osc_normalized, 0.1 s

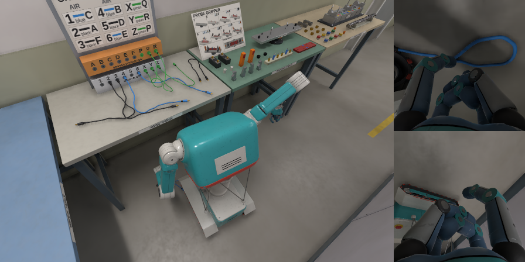R 162 -588 509, -28 0 -96, -94 18 27, 0, tips 0 18 95, 15 0 123, 0 -16 67, -15 0 123. L 289 302 61, -3 -19 -98, 15 97 -19, 0, tips 0 -18 95, 15 0 123, 0 16 67, -15 0 123. Base. Camera -424 404 1597, 55 -29 -78, -45 -89 1

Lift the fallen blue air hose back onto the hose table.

[0.000, 0.000, 0.000, 0.000, 0.000, 0.000, 1.00, 0.000, 0.000, 0.000, 0.000, 0.000, 0.000, 0.000, 0.000, 0.000, 0.000, 0.000, 0.000, 0.003, -0.002, -0.014, 0.009, 0.003, 0.013, 1.00, 0.000, 0.000, 0.000, 0.000, 0.000, 0.000, 0.000, 0.000, 0.000, 0.000, 0.000, 0.000, 0.000, 0.000, 0.000]
